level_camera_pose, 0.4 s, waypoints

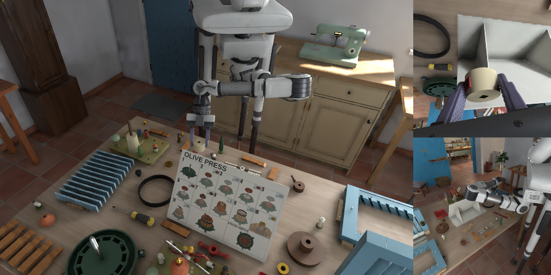R -16 719 813, -5 82 -57, 100 0 -8, 49. Base. Camera 972, 1 64 77, 100 -2 0
R496680453495582443600500492049 B500500500

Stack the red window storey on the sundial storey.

R462680472470582452586501448044
